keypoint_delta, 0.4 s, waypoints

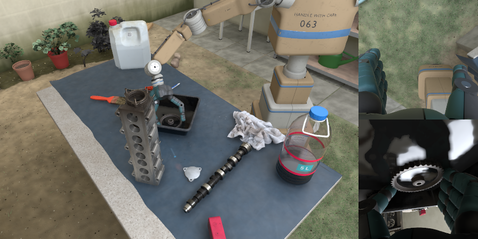R -81 864 945, 28 79 -54, 96 -19 21, 102, tips 0 -65 180, 43 63 184, 14 63 184, -14 63 184, -43 63 184. L 837 812 601, 0 100 0, -100 0 5, 156, tips 0 97 180, 43 -93 183, 14 -93 183, -14 -93 183, -43 -93 183. Camera 1613, -3 68 74, 100 4 0

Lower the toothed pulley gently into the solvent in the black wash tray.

R500500501478504495522496504t500487500i500511500m500510500r500510500l500510500 L500500499500501501500501501
